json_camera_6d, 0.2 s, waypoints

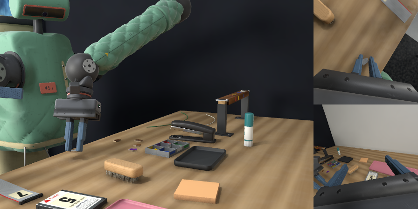R -274 -23 573, 100 9 0, 0 -3 -100, 110. L -211 108 829, -5 97 -23, -99 -1 14, 19. Camera 258, -1 -99 -14
{"right": {"position": [-0.274, -0.023, 0.573], "rotation": [0.087, -0.996, 0.029, -0.002, -0.029, -1.000], "gripper": 0.110}, "left": {"position": [-0.211, 0.108, 0.829], "rotation": [-0.137, -0.235, -0.962, -0.989, -0.013, 0.145], "gripper": 0.019}}

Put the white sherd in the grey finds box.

{"right": {"position": [-0.274, -0.024, 0.573], "rotation": [0.088, -0.996, 0.031, -0.002, -0.031, -1.000], "gripper": 0.110}, "left": {"position": [-0.182, 0.086, 0.834], "rotation": [-0.097, -0.242, -0.965, -0.995, -0.006, 0.102], "gripper": 0.016}}
